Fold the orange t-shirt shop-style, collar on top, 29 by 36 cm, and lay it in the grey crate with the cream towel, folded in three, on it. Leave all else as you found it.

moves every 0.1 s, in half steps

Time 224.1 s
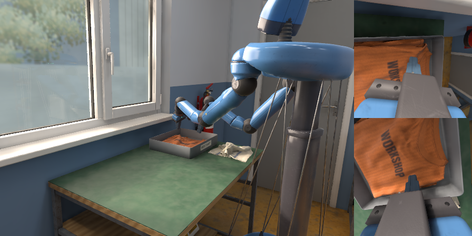C511 R540608682474596509563510577000e617585637 L503606703494589545571472564000e544569607

R500466500e500466500 L500466500e500466500
R502454500e498458500 L502456498e500458500
R502446500e498454502 L502446498e498454502
R500448500e498456502 L500448500e498454502
R500456500e498458500 L500456500e498458502
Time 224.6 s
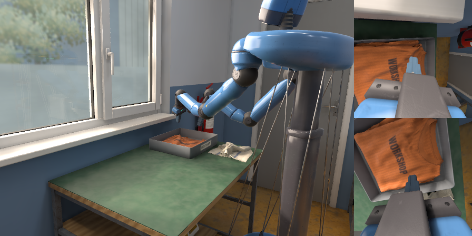C511 R541595682474596509563510577000e617574638 L503593703494589545571472564000e543558607

R500462500e500460500 L500462500e500460500
R500458500e500460500 L500458500e500458500
R500458498e500460500 L500458500e500458500
R500458498e500460500 L500458500e500458500
R500460500e500460500 L502460498e500460500
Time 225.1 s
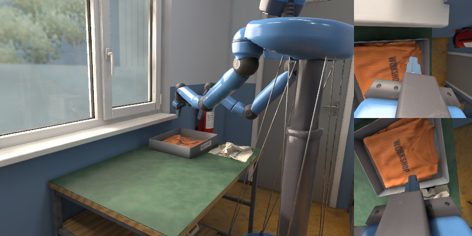C511 R540584682474596509563510577000e617563638 L503582703494589545571472564000e543546608

R500460500e500460500 L502458498e500460500
R500462500e502460500 L500462500e500460500
R502468500e504462498 L500468500e500460500
R502482500e504474498 L500482500e500472498
hold
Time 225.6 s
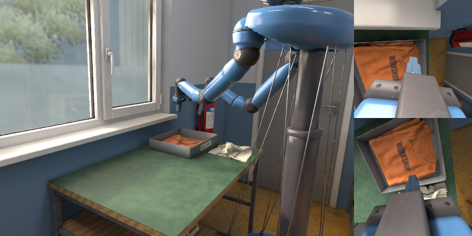C511 R541576682474596509563510577000e617553637 L503574703494589545571472564000e544536607

hold
hold
hold
hold
R506500499502496500530 L505498493496504502530
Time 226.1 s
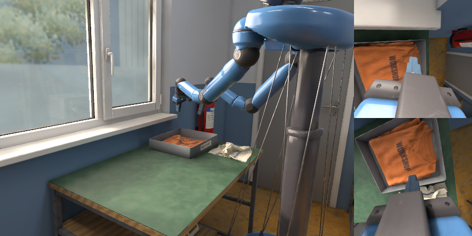C511 R541576682474596509562510577000e617553637 L503575703494589545572473564000e544536607

R514504501502492498500 L511502487494508505500
R522510502504488496500 L518508478491512507500
R528514503506482495500 L523510472487516507500
R537518504508478495500 L529512467485520510500
R543522506508474495500 L532516461483522514500
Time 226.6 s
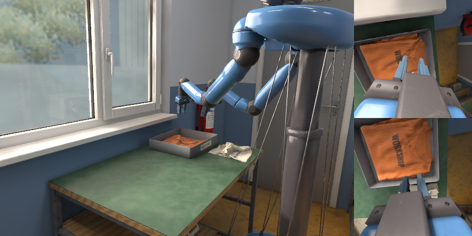C511 R548580683476597510549504587029e622556636 L509577696493593535582485555030e547540605

R545522506508472495500 L536516458483524514500
R545522506510472495500 L538516458483526514500
R543522506510470495500 L538518456485526513500
R543524504508470495500 L540520456485526513500
R543524504508470495500 L538520458485526511500
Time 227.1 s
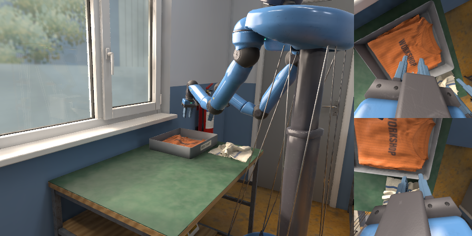C511 R560587684477597511523495597030e631561633 L520582684488596524594504534030e555549599

R541522504508468495500 L540520458487526511500
R539522504506468495500 L540522458489524509500
R537520504504468498500 L540522460491524507500
R535520505504468498500 L538520460491524507500
R534520503502468496500 L538520460490524505500
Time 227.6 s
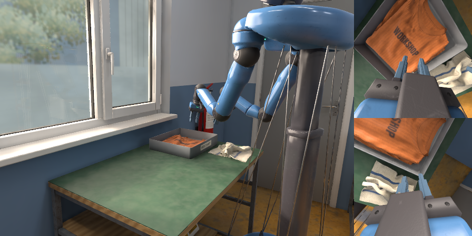C511 R571593686478597508492490599030e638565631 L531588672485597518599514510030e562557591

R530518503502468496500 L541522462492526501500
R528518503502468496500 L541522464492526499500
R528516501501468494500 L539520464492524499500
R526512501501470494500 L539518464492524499500
R522512502501470492500 L539518466492524499500
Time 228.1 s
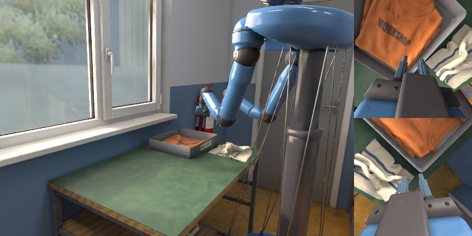C511 R578597686481598503462490592030e642566630 L542594662489598514598513485030e567563582

R522512502503468492500 L537518468492522497500
R520512502503468492500 L537520468492522497500
R520514502503470490500 L537522468492524497500
R520516500503470490500 L537524470492524497500
R518520500503470492500 L535528470492522497500
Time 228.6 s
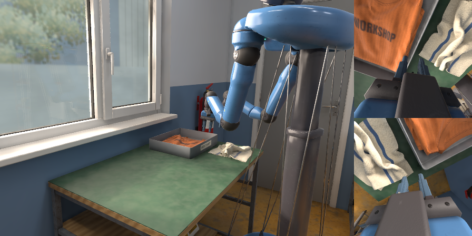C511 R584602687489599501435492576030e643566630 L552600654494599508592509462030e571566575

R518528498503470490500 L536534472492520497500
R518536498503470490500 L534542473491520495500
R516540496501474490500 L528544477491518495500
R512540497499478490500 L522542482491514495500
R508530497499484492500 L517532488496510496500
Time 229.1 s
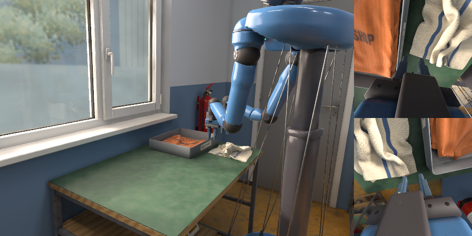C511 R588612686498600500418499557030e643567629 L560611648499600501585501447030e573568570

R504520500500490496500 L511522493498508496500
R502510500500494498500 L506512495498504498500
R502502500
hold
hold
R498504500 L500502500
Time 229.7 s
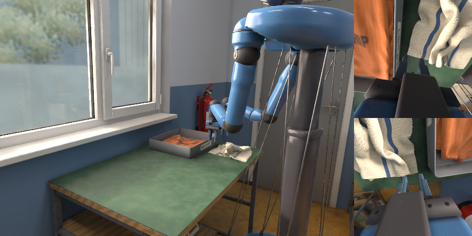C511 R589614686500600500416500554030e643567629 L561614647500600500584500445030e573568569

R496508502 L500506500
R492512503 L500512500500502500500
R490518503 L500516502500504500500
R490524503500502500500 L500522502500504500500
R492528505 L500526502
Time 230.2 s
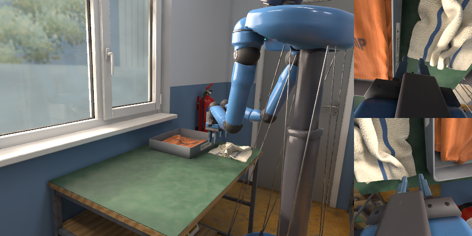C511 R587618687500600500416500555030e642566630 L561618647500600500582500443030e573568569

R494530503 L500528500500502500500
R496530502 L498530502
R498530502 L498532500
R500530500 L500530500
R500528500 L500530500
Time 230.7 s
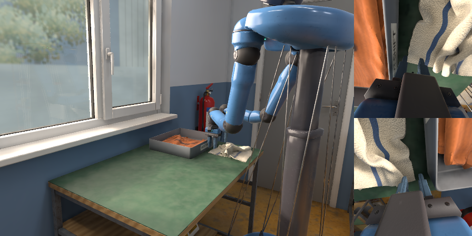C511 R586627688500600500416500555030e641566631 L560626648500600500582500443030e573568569

R502528498 L500530500
R504524498 L500526500
R508520495 L500520500
R510512495 L500514500
R508508495 L500510500
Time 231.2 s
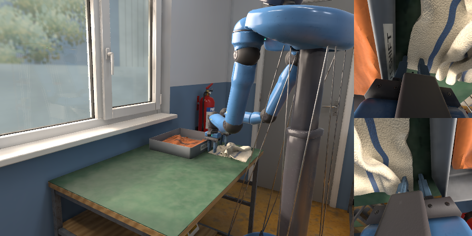C511 R587633687500600500416500555030e642566630 L560633648500600500582500443030e573568569

R506506495
hold
hold
hold
R502504498500500500470 L500504498500500500490
L502504498500500500490
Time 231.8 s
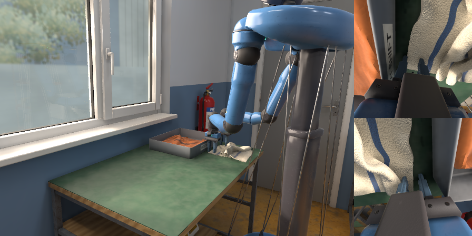C511 R587633686500600500416500555030e643566629 L560633648500600500582500443030e573568569

L502504498500500500490
L500504500500500500490
L500504500500500500490
L500504500500500500490
R500506500
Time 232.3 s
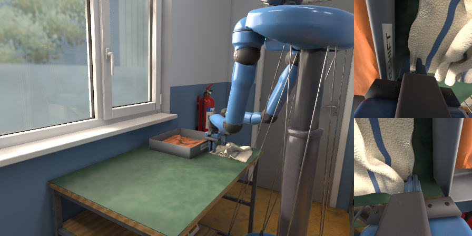C511 R587633686500600500416500555002e643566629 L561633648500600500582500443011e573568569

L500506498500500500494
L500506498500500500495
L500504500498500500495
hold
L498506500
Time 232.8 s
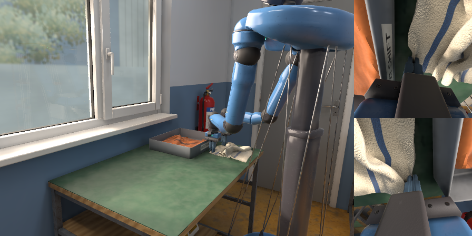C511 R587633686500600500416500555002e643566629 L561633648500600500582500443005e573568569

hold
hold
L498504500500500500490
hold
L500506498
L502504498
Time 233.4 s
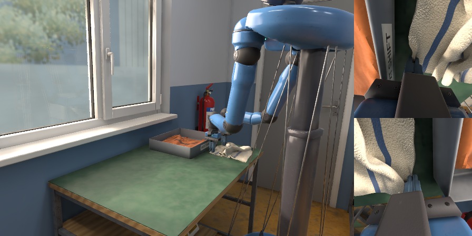C511 R587633686500600500416500555002e643566629 L561633648500600500582500443005e573568569

R502504500 L502504498
R502504498 L504504498
R502506498 L504504496
hold
hold
L502504498
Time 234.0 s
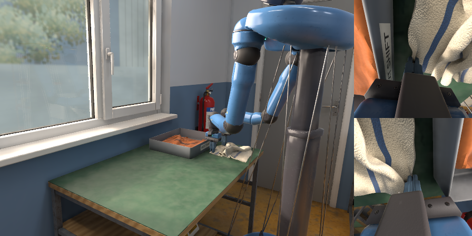C511 R588633686499600500416499555002e643567629 L561633647499600500582501443005e574568568

hold
hold
R504494498500500500500 L502494498500500500500
R504482498502500502500 L502482498502500502500
R502466498505502506500 L502466498505500506500
R501452494505502508500 L502452496505500508500
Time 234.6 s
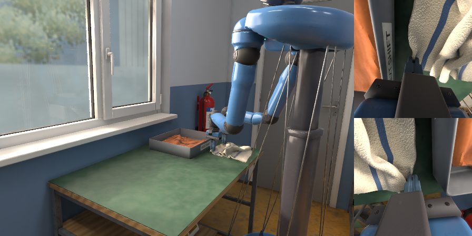C511 R588629686498600502417497555002e645568627 L561629647498600502582503443005e574569566

R503442492507504509500 L501442492507502509500
R503434492507504513500 L499434492509504511500
R503432490509506513500 L495430492509504513500
R503432490509508513500 L491430493510504515500
R503430488511510515500 L489432491512508517500
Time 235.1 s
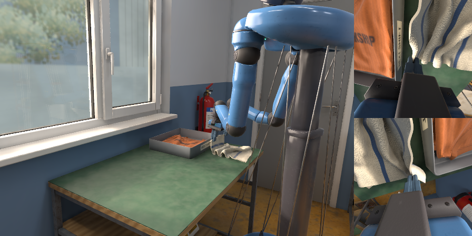C511 R589611683486599510421483559002e651570621 L561611645487599511579517441004e576570561

R502430484514512517500 L485432489512510517500
R502432482514512519500 L483430488514512517500
R500432480514512517500 L481432486514512519500
R500432478514514517500 L479432486514512519500
R500434478516514517500 L476434484514512517500
